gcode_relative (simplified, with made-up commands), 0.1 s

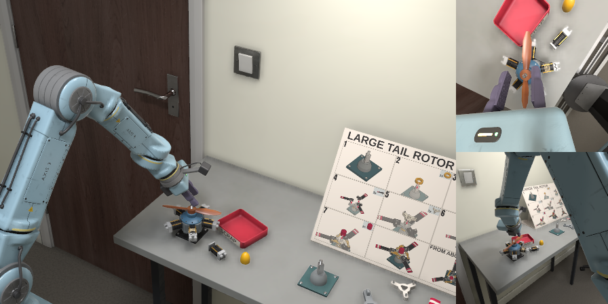R 576 -141 131, 33 -44 -84, -83 -56 -3, 36. Camera -461 -842 1092, 73 42 -54, 51 -86 2

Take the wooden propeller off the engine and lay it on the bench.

G91 G1 X-0.2 Y1.3 Z-10.4
